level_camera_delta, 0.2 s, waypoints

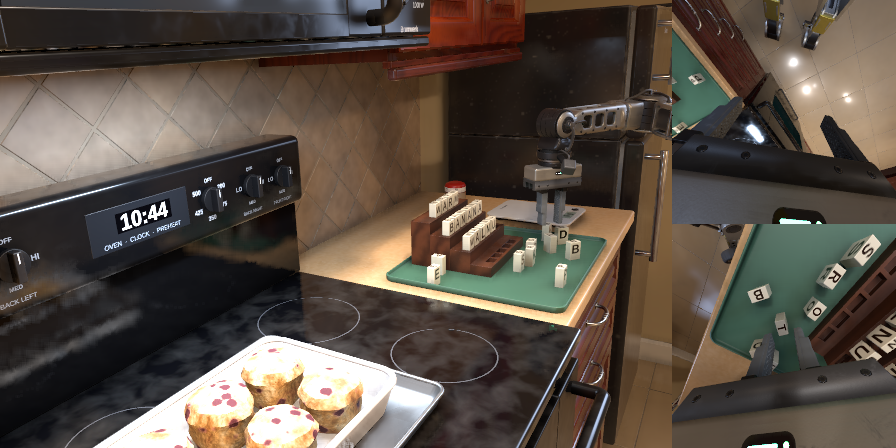R 451 387 1220, 0 100 0, -97 0 -23, 29. L 547 193 785, 0 100 0, 25 0 -97, 110. Camera 470, -2 29 96, 100 6 0

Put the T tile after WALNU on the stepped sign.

R503514500500498499500 L500500500500500500500
